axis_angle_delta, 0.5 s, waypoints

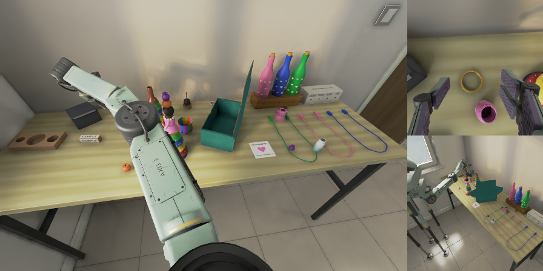R 770 578 109, 53 5 -85, 25 -96 10, 76. Base. Camera 236 20 547, 70 17 -69, 24 -97 0

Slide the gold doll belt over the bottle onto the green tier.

position: 1.8 0.4 -3.4; rotation: -0.04 0.43 0.90 8.8
base: 0.0 0.0 0.0
